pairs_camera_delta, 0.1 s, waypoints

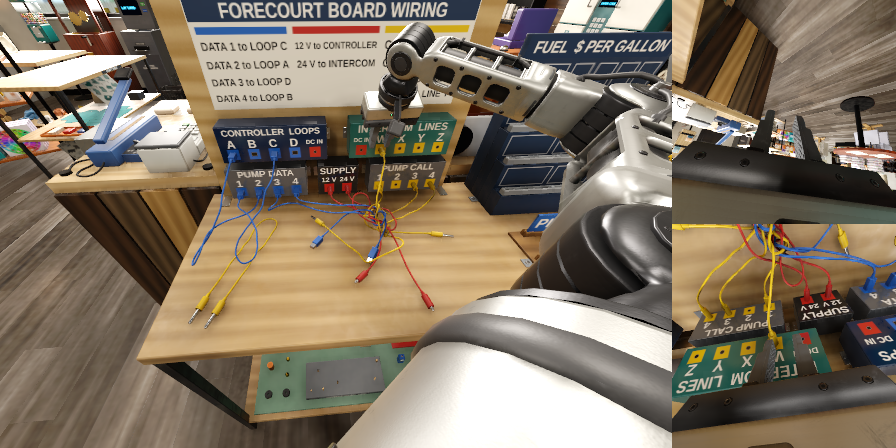R 103 -196 580, -7 36 93, -99 10 -11, 25. L -512 156 169, -41 22 88, -77 44 -47, 27. Base. Head -40 43. Camera 472, 0 -73 -68

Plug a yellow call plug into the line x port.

R: position x=-36 y=+14 z=-23 rotation rx=+1.2 ry=-3.9 rz=-3.6 | L: position x=-1 y=+1 z=+0 rotation rx=-0.2 ry=-0.2 rz=-0.1 | base forward=+0 left=+0 turn_left=+0.0 | head pan=+1.0 tilt=+0.0
